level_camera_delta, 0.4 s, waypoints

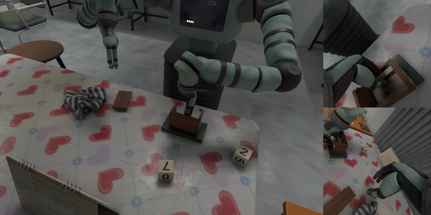R -149 329 599, 0 100 0, 11 0 -99, 28, tips 13 19 105, 18 60 105, 4 59 105. L 107 483 508, -12 90 -41, -29 -43 -86, 12, tips 13 -26 105, 18 -50 106, 4 -51 105. Base. Camera 530, 2 66 75, 100 -3 0

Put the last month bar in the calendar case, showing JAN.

R500500500500500500501t500500500i500500500m500500500 L500500500500500500508t500505500i500495500m500495500 B500500500
